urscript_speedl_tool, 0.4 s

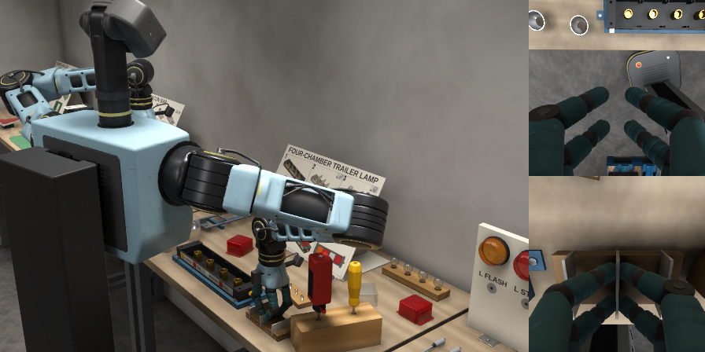R 11 772 1243, 0 100 0, 59 0 -81, 0, tips 19 -6 131, 19 7 131, -19 7 131, -19 -7 130. L -314 471 1510, 0 100 0, 59 0 -81, 14, tips 19 15 131, 19 -15 131, -19 -14 131, -19 15 131. Base. Camera 1666, 0 33 94, 100 1 0

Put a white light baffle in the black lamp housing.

speedl(in_tool([0.000, -0.022, 0.002, 0.00, 0.00, 0.00]), a=5) # right
rq_move(255) # right
set_thumb([0.000, 0.000, 0.000]) # right
set_index([0.000, 0.000, 0.000]) # right
set_middle([0.000, 0.000, 0.000]) # right
set_ring([0.000, 0.000, 0.000]) # right
speedl(in_tool([0.000, 0.000, 0.000, 0.00, 0.00, 0.00]), a=5) # left
rq_move(223) # left
set_thumb([0.000, 0.000, 0.000]) # left
set_index([0.000, 0.000, 0.000]) # left
set_middle([0.000, 0.000, 0.000]) # left
set_ring([0.000, 0.000, 0.000]) # left
set_base([0.000, 0.000, 0.000])
